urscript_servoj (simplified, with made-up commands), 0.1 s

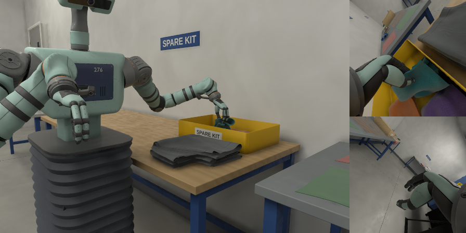R joints 41 34 -25 140 69 -150 114, 450 -169 221, 31 -4 -95, 94 -14 31, 37, tips 13 14 104, 17 64 105, 3 64 105. L joints -30 41 66 99 111 -100 -11, 167 654 119, 1 3 -100, -100 -1 -1, 2, tips 13 -32 104, 17 -46 105, 3 -46 105. Torso joints 249. Base. Camera 972 -360 349, -75 65 -16, 66 75 0
right: servoj([0.7079, 0.5968, -0.4437, 2.4463, 1.2090, -2.6114, 1.9980])
right: rq_move(139)
right: set_thumb([0.013, 0.014, 0.104])
right: set_index([0.017, 0.064, 0.105])
right: set_middle([0.003, 0.064, 0.105])
left: servoj([-0.5260, 0.7230, 1.1507, 1.7203, 1.9373, -1.7433, -0.2001])
left: rq_move(249)
left: set_thumb([0.013, -0.032, 0.104])
left: set_index([0.017, -0.046, 0.105])
left: set_middle([0.003, -0.046, 0.105])
set_torso([0.249])
set_base([0.000, 0.000, 0.0000])

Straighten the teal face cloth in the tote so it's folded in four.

right: rq_move(138)
right: set_thumb([0.013, 0.015, 0.104])
left: servoj([-0.5276, 0.7279, 1.1465, 1.7202, 1.9360, -1.7445, -0.1939])
left: rq_move(255)
left: set_thumb([0.014, -0.047, 0.098])
left: set_index([0.017, -0.036, 0.101])
left: set_middle([0.004, -0.040, 0.102])
set_base([0.000, 0.000, 0.0001])
